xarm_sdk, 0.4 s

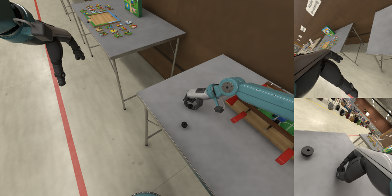R 565 -179 14, 0 1 -100, 54 84 0, 10, tips 15 29 124, 16 64 125, 6 43 72. L 447 245 319, -3 0 -100, -100 0 3, 96, tips 15 12 123, 21 -106 124, 4 -106 125. Base. Camera 160 6 555, 63 5 -77, 8 -100 0
right.set_servo_cartesian([565.1, -178.8, 14.5, 179.8, -0.2, 147.6])
right.set_gripper_position(85)
right.move_thumb(15.0, 29.0, 124.0)
right.move_index(15.7, 63.8, 124.9)
right.move_middle(6.1, 43.3, 71.8)
left.set_servo_cartesian([447.2, 244.6, 318.8, 178.6, 0.0, -90.0])
left.set_gripper_position(850)
left.move_thumb(15.2, 12.0, 123.1)
left.move_index(21.2, -105.7, 124.2)
left.move_middle(4.1, -106.2, 125.3)
base.move(0.0, 0.0, 0.0)

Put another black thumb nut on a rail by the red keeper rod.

right.set_servo_cartesian([564.8, -214.8, 50.6, 180.0, -0.3, 148.2])
right.set_gripper_position(0)
right.move_thumb(16.2, 44.8, 119.3)
right.move_index(17.4, 48.9, 120.6)
right.move_middle(6.2, 43.5, 67.1)
left.set_servo_cartesian([447.6, 244.5, 318.7, 178.5, 0.0, -90.0])
base.move(-0.1, -0.1, 0.0)
